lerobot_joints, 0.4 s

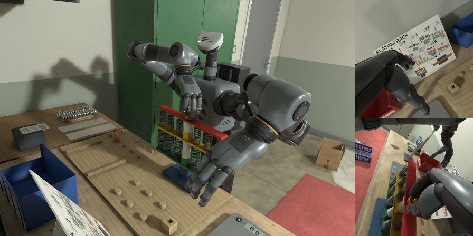R joints 119 32 -69 104 104 -58 34, 374 241 1193, 0 0 -100, 32 95 0, 20, tips 16 26 123, 25 60 124, 6 65 124, -13 40 58. L joints 36 88 -2 78 98 -85 6, 560 533 1173, 0 -26 -97, -100 1 0, 96, tips 17 13 122, 29 -106 123, 6 -107 125, -18 -107 121. Torso joints 617. Camera 898 809 1486, -59 -72 -38, -79 61 6
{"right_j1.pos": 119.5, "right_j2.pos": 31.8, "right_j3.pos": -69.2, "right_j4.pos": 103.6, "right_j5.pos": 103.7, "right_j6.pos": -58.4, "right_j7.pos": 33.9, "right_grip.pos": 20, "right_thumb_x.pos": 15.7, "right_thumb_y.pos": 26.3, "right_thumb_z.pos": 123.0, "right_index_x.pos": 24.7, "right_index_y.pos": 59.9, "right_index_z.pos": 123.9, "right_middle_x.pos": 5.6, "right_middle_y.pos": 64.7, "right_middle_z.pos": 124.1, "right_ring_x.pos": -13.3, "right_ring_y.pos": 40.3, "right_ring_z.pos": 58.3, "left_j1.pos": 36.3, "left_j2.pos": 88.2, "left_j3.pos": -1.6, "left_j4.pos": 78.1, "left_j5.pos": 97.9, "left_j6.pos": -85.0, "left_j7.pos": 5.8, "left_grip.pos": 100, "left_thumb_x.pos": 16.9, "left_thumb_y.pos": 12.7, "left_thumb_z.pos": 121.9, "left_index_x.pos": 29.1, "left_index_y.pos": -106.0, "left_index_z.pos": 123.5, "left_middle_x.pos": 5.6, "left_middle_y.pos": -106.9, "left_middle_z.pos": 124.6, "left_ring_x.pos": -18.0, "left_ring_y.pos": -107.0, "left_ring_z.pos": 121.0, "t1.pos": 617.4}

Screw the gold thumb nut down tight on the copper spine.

{"right_j1.pos": 129.9, "right_j2.pos": 31.1, "right_j3.pos": -76.5, "right_j4.pos": 106.3, "right_j5.pos": 96.7, "right_j6.pos": -63.4, "right_j7.pos": 68.0, "right_grip.pos": 4, "right_thumb_x.pos": 20.9, "right_thumb_y.pos": 55.7, "right_thumb_z.pos": 111.9, "right_index_x.pos": 23.7, "right_index_y.pos": 46.9, "right_index_z.pos": 119.1, "right_middle_x.pos": 5.6, "right_middle_y.pos": 49.9, "right_middle_z.pos": 117.1, "right_ring_x.pos": -13.4, "right_ring_y.pos": 42.1, "right_ring_z.pos": 56.7, "left_j1.pos": 36.0, "left_j2.pos": 88.3, "left_j3.pos": -1.5, "left_j4.pos": 78.2, "left_j5.pos": 97.9, "left_j6.pos": -84.9, "left_j7.pos": 5.9, "left_grip.pos": 100, "left_thumb_x.pos": 16.9, "left_thumb_y.pos": 12.7, "left_thumb_z.pos": 121.9, "left_index_x.pos": 29.1, "left_index_y.pos": -106.0, "left_index_z.pos": 123.5, "left_middle_x.pos": 5.6, "left_middle_y.pos": -106.9, "left_middle_z.pos": 124.6, "left_ring_x.pos": -18.0, "left_ring_y.pos": -107.0, "left_ring_z.pos": 121.0, "t1.pos": 618.1}
